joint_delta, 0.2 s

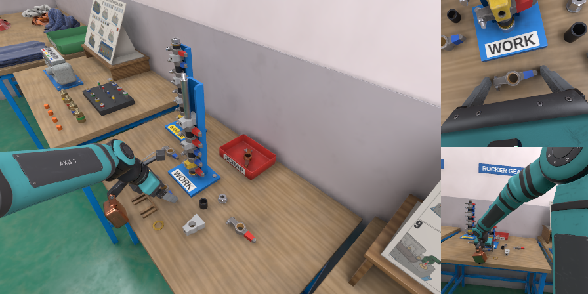R joints -49 6 121 -36 36 -110, 548 443 17, 50 5 -87, 10 -99 0, 104. Base. Camera 406 -83 633, 43 63 -65, 82 -57 0

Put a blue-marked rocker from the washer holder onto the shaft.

R500500499501501498460
